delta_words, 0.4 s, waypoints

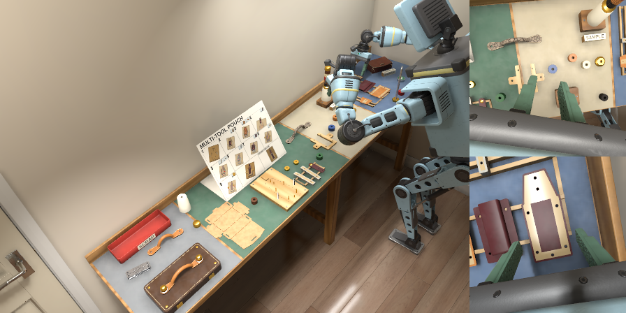R 581 1352 2102, -27 92 -27, -70 0 71, 82. L 348 1140 1609, -15 93 32, 91 0 42, 33. Base. Camera 2213, -7 68 73, 99 11 0

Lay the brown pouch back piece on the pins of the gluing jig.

R left 2 down 34 near 2 tipaway 0 L right 0 B500500500
